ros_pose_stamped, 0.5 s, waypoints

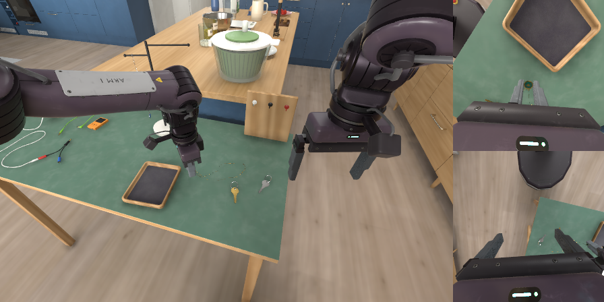R 401 -191 237, 0 0 -100, 0 100 0, 110. L 570 99 58, 0 -1 -100, 92 38 0, 19. Base. Camera 139 -2 544, 73 -1 -69, -2 -100 0
right_pose: {position: {x: 0.4006, y: -0.1909, z: 0.2370}, orientation: {x: 0.000, y: -1.000, z: 0.000, w: 0.001}}
right_gripper: {position: 0.1100}
left_pose: {position: {x: 0.5704, y: 0.0991, z: 0.0585}, orientation: {x: 0.556, y: 0.831, z: -0.002, w: 0.004}}
left_gripper: {position: 0.0192}
base: {forward: 0.0000, left: 0.0000, turn_left: 0.000}

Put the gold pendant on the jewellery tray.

right_pose: {position: {x: 0.4003, y: -0.1915, z: 0.2370}, orientation: {x: 0.000, y: -1.000, z: 0.000, w: 0.001}}
left_pose: {position: {x: 0.5806, y: 0.0941, z: 0.2285}, orientation: {x: 0.554, y: 0.833, z: 0.002, w: 0.001}}
left_gripper: {position: 0.0169}
base: {forward: -0.0003, left: 0.0000, turn_left: 0.000}
